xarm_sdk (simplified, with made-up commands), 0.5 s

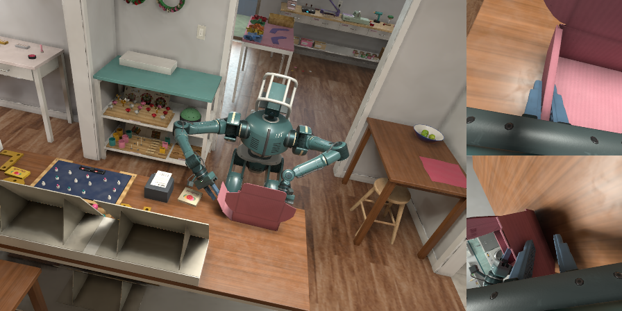R 552 -215 73, 29 69 -66, -19 -64 -75, 31. L 557 111 29, 65 -4 -76, -5 -100 1, 9. Base. Camera 1759 -165 1233, -80 0 -59, -12 98 16
right.set_servo_cartesian([552.3, -215.4, 72.7, -131.7, -3.2, -20.2])
right.set_gripper_position(237)
left.set_servo_cartesian([556.6, 110.7, 29.2, 179.3, -40.3, -2.1])
left.set_gripper_position(73)
base.move(0.0, 0.0, 0.0)

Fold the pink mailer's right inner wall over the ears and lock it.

right.set_servo_cartesian([552.8, -163.0, 80.3, -128.9, -12.6, -30.9])
right.set_gripper_position(357)
left.set_servo_cartesian([558.7, 110.8, 12.6, 178.8, -40.1, -1.7])
left.set_gripper_position(62)
